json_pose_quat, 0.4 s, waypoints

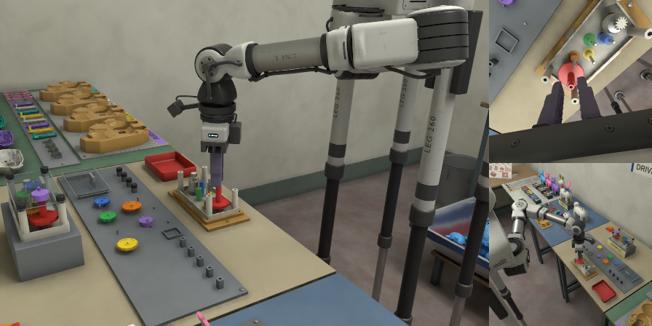R 625 44 78, 0 0 -100, -59 -81 0, 21. Base. Camera 1036 792 457, -50 -78 -38, -85 53 3
{"arm": {"position": [0.625, 0.044, 0.078], "rotation": [0.001, -0.951, 0.308, 0.001], "gripper": 0.021}, "base": [0.000, 0.000, 0.000]}

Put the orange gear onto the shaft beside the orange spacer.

{"arm": {"position": [0.685, 0.006, 0.092], "rotation": [0.001, -0.890, 0.456, 0.000]}}
